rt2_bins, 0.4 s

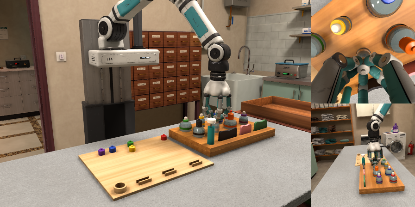R 579 260 97, -2 -1 -100, 98 22 -2, 19, tips 0 -15 146, 15 -5 146, 10 15 146, -11 15 147, -17 -5 146. Base. Camera 1358 -375 382, -88 42 -23, 43 90 -1

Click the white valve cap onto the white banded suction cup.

0 127 128 117 128 128 128 250 128 127 129 128 128 128 128 128 128 127 129 129 130 128 127 128 128 128
